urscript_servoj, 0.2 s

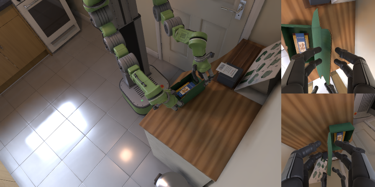R joints 7 43 26 43 96 -151 -104, 654 -136 996, -3 51 -86, -99 9 9, 35, tips 18 -26 147, 18 25 146, -18 25 147, -18 -26 147. L joints -16 28 54 40 127 131 -33, 669 46 1031, 31 0 -95, 95 -1 31, 35, tips 18 25 147, 18 -25 146, -18 -25 147, -18 25 146. Torso joints 694. Base. Camera 1038 -482 1962, -48 19 -85, 58 80 -14
servoj([0.1142, 0.7567, 0.4518, 0.7524, 1.6764, -2.6325, -1.8176]) # right
rq_move(184) # right
set_thumb([0.018, -0.026, 0.147]) # right
set_index([0.018, 0.025, 0.146]) # right
set_middle([-0.018, 0.025, 0.147]) # right
set_ring([-0.018, -0.026, 0.147]) # right
servoj([-0.2866, 0.4846, 0.9472, 0.6906, 2.2238, 2.2843, -0.5840]) # left
rq_move(185) # left
set_thumb([0.018, 0.025, 0.147]) # left
set_index([0.018, -0.025, 0.146]) # left
set_middle([-0.018, -0.025, 0.147]) # left
set_ring([-0.018, 0.025, 0.146]) # left
set_torso([0.694])
set_base([0.000, 0.000, 0.0000])

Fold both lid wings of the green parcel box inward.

servoj([0.1147, 0.7532, 0.4555, 0.7543, 1.6780, -2.6345, -1.8151]) # right
rq_move(185) # right
set_index([0.018, 0.026, 0.147]) # right
servoj([-0.2869, 0.4828, 0.9495, 0.6914, 2.2225, 2.2858, -0.5849]) # left
rq_move(203) # left
set_thumb([0.018, 0.020, 0.147]) # left
set_index([0.018, -0.020, 0.146]) # left
set_middle([-0.018, -0.020, 0.147]) # left
set_ring([-0.018, 0.020, 0.147]) # left
set_base([0.000, 0.000, -0.0003])
